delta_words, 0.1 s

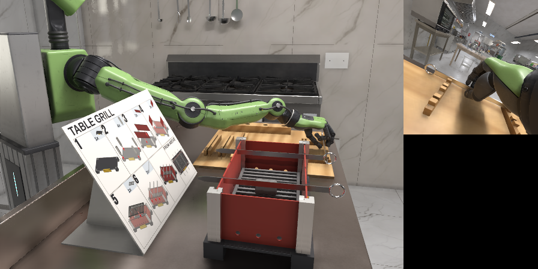R 422 411 1181, 44 90 5, 88 -42 -23, 13, tips 15 33 124, 24 61 125, 6 60 126, -10 40 66. Base. Camera 1318, -1 30 95, 100 2 0

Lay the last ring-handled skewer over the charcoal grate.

R right 0 close 9t500504500i500497500m500494500r500500500 B500500500
